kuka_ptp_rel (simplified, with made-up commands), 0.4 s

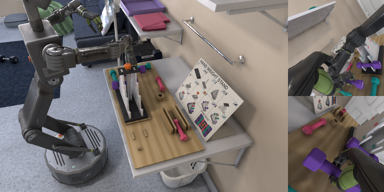R joints 81 1 -101 49 74 -109 153, 548 -102 71, 0 0 -100, -24 -97 0, 23, tips 15 28 124, 24 66 125, 6 66 125, -10 40 60, -21 40 54. L joints 72 57 -47 134 88 -53 14, 379 63 358, 21 -42 -88, -40 79 -47, 33, tips 15 -22 124, 24 -71 125, 6 -70 125, -10 -41 65, -21 -39 59. Torso joints 453. Base. Camera -66 -1242 953, 39 64 -66, 85 -53 -1

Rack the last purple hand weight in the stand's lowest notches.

R: PTP_REL {A1 12.00, A2 11.57, A3 -1.68, A4 23.40, A5 13.38, A6 -2.08, A7 10.03}
R: GRIP(8.8)
R: SET_thumb({thumb_x -0.9, thumb_y 1.0, thumb_z -0.5})
R: SET_ring({ring_x 0.0, ring_y 0.5, ring_z -1.2})
R: SET_little({little_x -0.5, little_y -0.1, little_z -2.2})
L: PTP_REL {A1 -0.57, A2 0.14, A3 0.11, A4 0.01, A5 -0.11, A6 0.21, A7 -0.34}
L: GRIP(33.4)
SET_torso({t1 1.9})
